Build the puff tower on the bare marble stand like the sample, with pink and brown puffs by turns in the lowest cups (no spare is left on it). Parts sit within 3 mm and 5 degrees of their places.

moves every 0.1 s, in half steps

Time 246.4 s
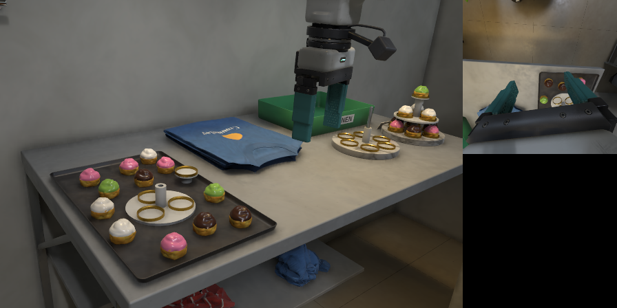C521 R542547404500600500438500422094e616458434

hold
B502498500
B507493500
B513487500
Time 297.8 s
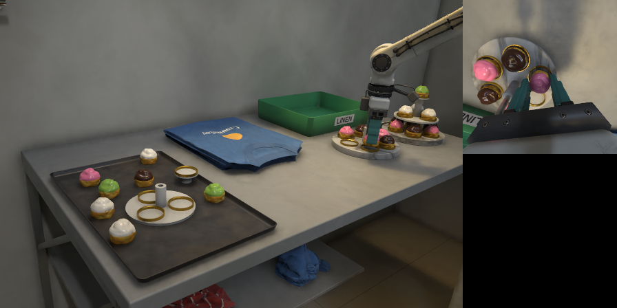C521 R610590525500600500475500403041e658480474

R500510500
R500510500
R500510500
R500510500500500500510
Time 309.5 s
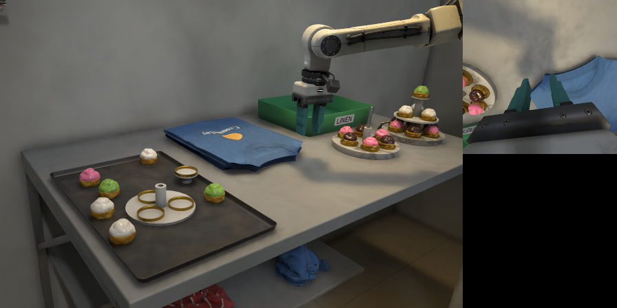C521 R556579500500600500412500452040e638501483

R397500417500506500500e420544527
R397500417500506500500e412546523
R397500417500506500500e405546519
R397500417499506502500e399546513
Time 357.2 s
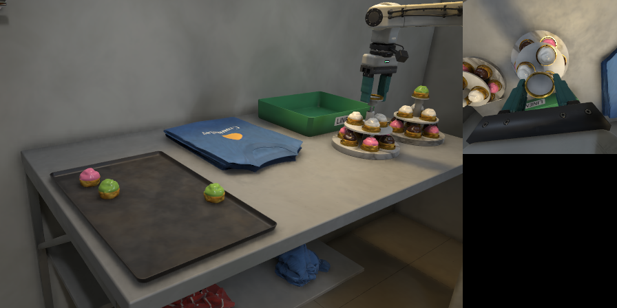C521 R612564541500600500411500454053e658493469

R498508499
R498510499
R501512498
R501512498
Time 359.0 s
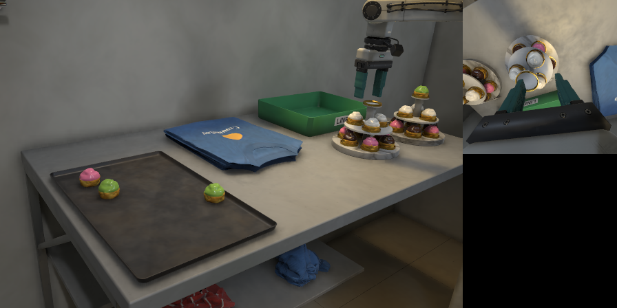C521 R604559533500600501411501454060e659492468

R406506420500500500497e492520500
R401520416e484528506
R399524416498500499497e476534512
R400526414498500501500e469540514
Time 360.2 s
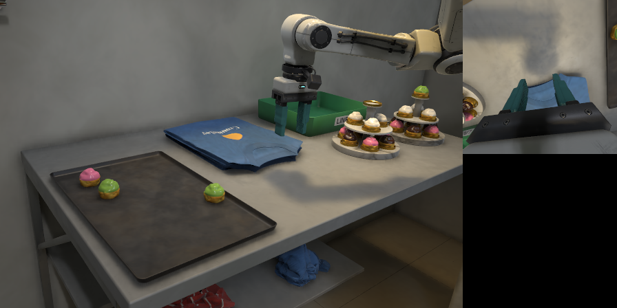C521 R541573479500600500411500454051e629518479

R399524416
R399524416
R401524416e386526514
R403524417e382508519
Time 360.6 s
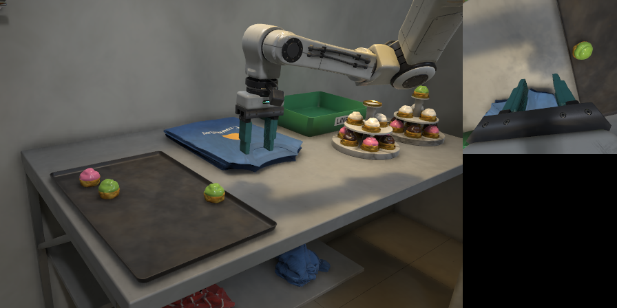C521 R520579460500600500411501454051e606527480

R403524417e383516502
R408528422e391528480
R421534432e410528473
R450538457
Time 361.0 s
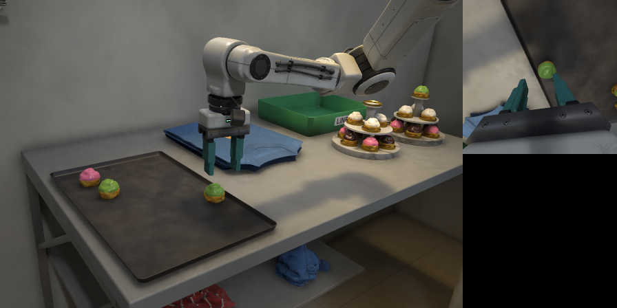C521 R503585444501600500411501454051e583532478

R474534480
R490520497
hold
hold
hold
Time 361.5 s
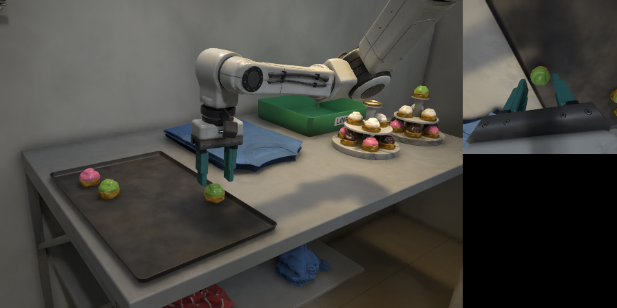C521 R501589443500600500411500454051e580534475

hold
R500520500
R501538498500500500497
R501538498
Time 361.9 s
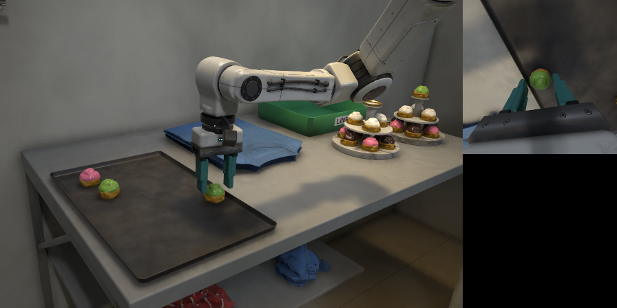C521 R501594443500600500411500454051e580535474

R500524500
R500512500
R500504500500500500497
hold
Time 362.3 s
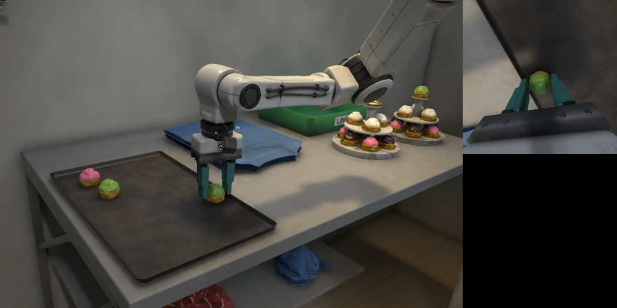C521 R501597443500600500411500454045e581536473

R500500500500500500497
hold
R500500500500500500497
R502496501
R510482507
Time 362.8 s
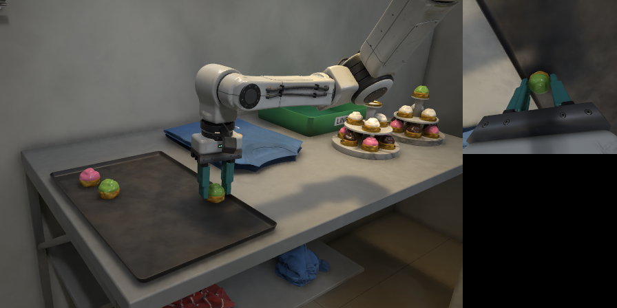C521 R501596443500600500411500454042e581536473

R524466519
R548458543500500500497e552474529
R572456562e579464537
R587460574e599460532
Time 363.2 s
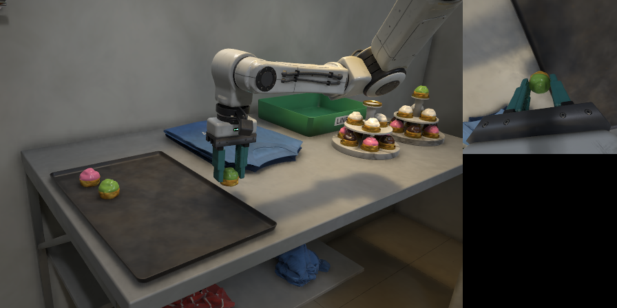C521 R510589452500600500411500454041e591531479

R593466576e608458524
R594468580e610452516
R596468581e607448509
R596468581e605444503
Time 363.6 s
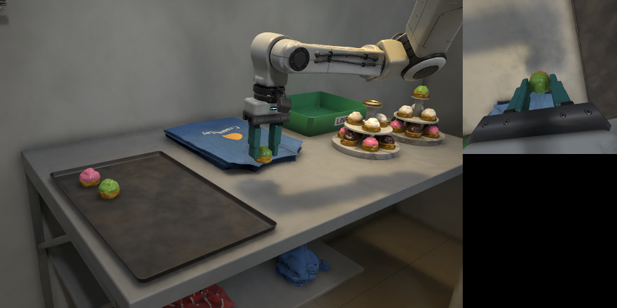C521 R529581469500600500411500454041e614521483

R596468579
R596468581
R596468581
R594468580
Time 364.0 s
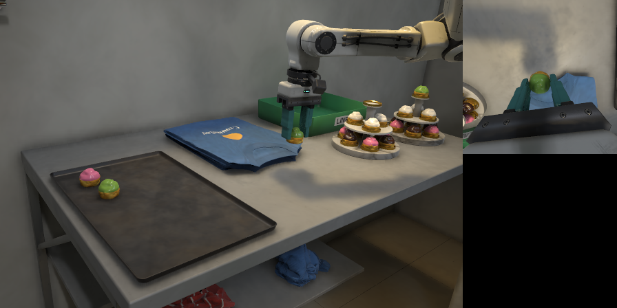C521 R550575486500600500411500454041e635509480

R594468580e574440479
R596470581e567440477
R596468581e559444475
R594468580e551448475
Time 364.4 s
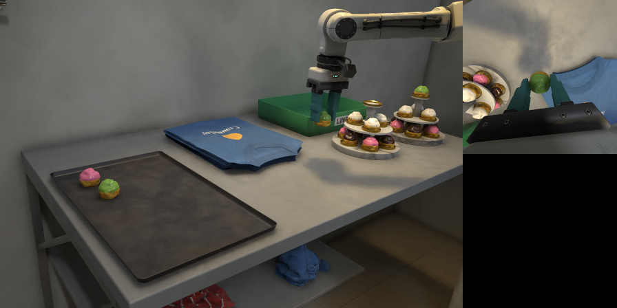C521 R570568504500600500411500454041e650497475

R594468580
R596468581
R596468581
R596468581
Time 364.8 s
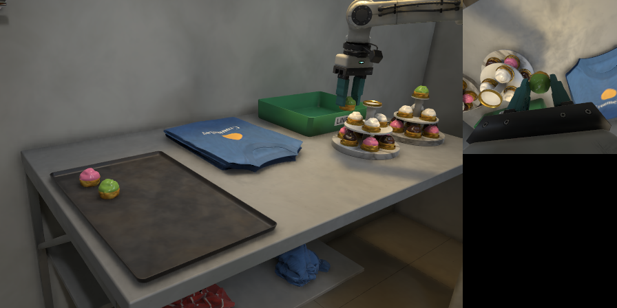C521 R590562521500600500411500454041e658488471

R594470580e514464496
R587478574e508468500
R579486568e501482504
R553502546e496496505
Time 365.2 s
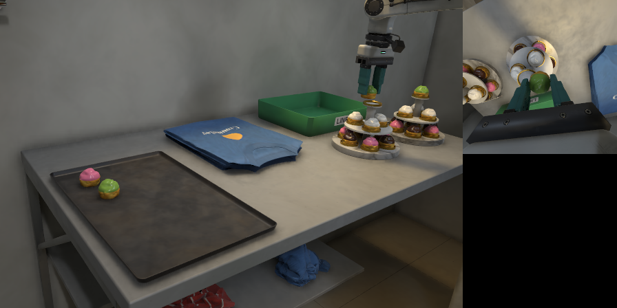C521 R608557537500600500411500454041e660482470

R528516525
R510516507
hold
R500500500
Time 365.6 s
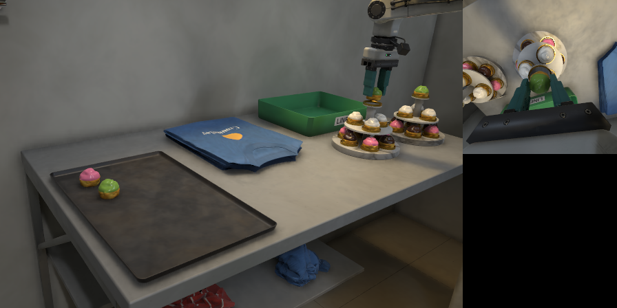C521 R612559541500600500411500454041e660483471

hold
hold
R498504499
R498508499
R500510500
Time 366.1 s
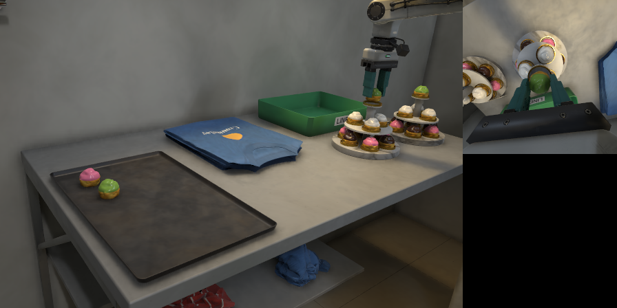C521 R612560541500600500411500454041e659484471

R500510500
R500512500
R501510498500500500510
R501506498
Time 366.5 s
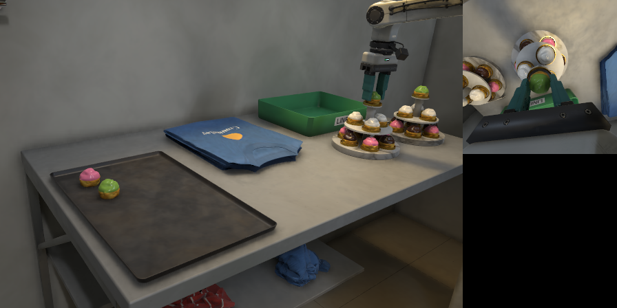C521 R612562541500600500411500454041e659485471

R500504500
hold
hold
hold
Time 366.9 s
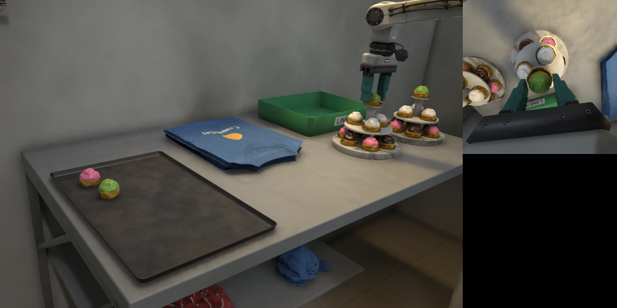C521 R612563541500600500411500454051e659486471

hold
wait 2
R500478500
R501456496500500500540
R498432485500500500540
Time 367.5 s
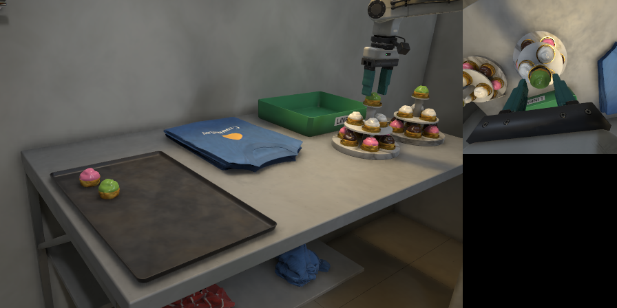C521 R612557540500600500411500454051e660484471

R493424467500500500540e521454485
R489434443500500500540e529460471
R488458426500500500534e532474461
R488478432e527486464
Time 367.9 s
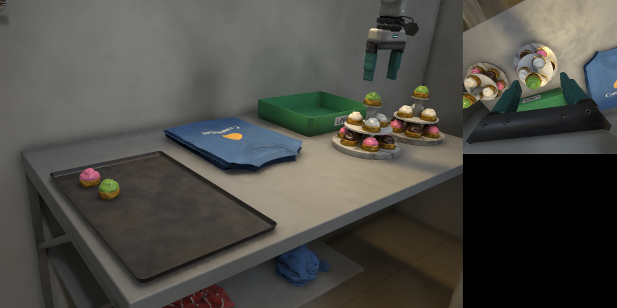C521 R610545528500600501411501454083e666476465

R492488454
R496496476
hold
hold
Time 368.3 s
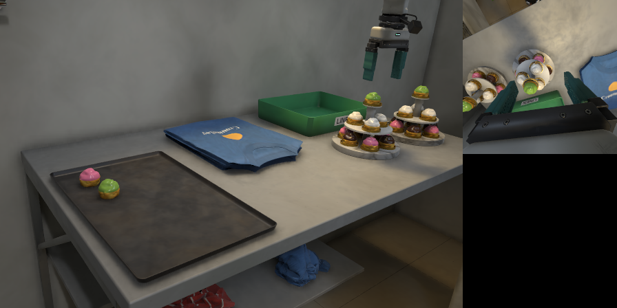C521 R609544523500600501411501454094e668475461

hold
hold
hold
hold
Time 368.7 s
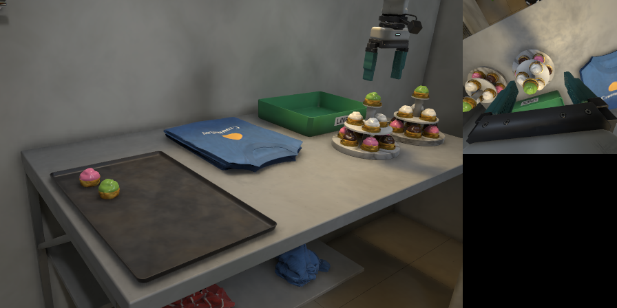C521 R609544523500600500411500454094e668475461

hold
hold
hold
hold
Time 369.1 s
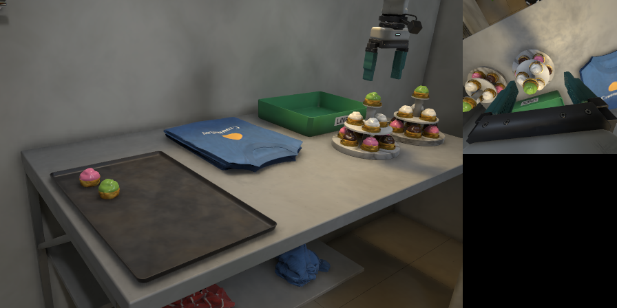C521 R609544523500600500411500454094e668475461

done
